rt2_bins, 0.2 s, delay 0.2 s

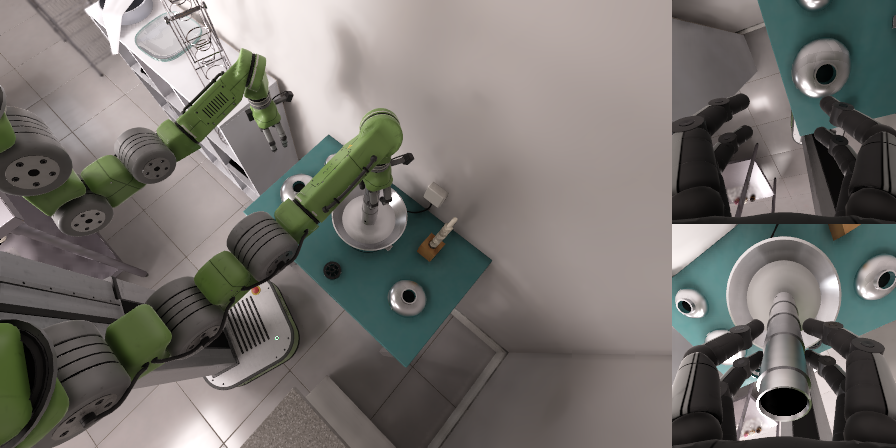R 664 -23 286, 0 0 -100, -17 -99 0, 37, tips 18 -27 147, 18 26 146, -18 26 147, -18 -26 146. L 513 312 235, 0 0 -100, 0 -100 0, 68, tips 18 43 147, 18 -42 147, -18 -42 147, -18 42 147. Base. Camera 424 -336 1065, 14 34 -93, 88 -47 -4

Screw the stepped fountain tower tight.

0 128 128 128 128 128 186 226 128 132 128 128 124 128 128 124 128 128 132 128 128 128 128 128 128 128 116 128 128 128 128 128 128 128 128 128 128 128 128 128 128 128
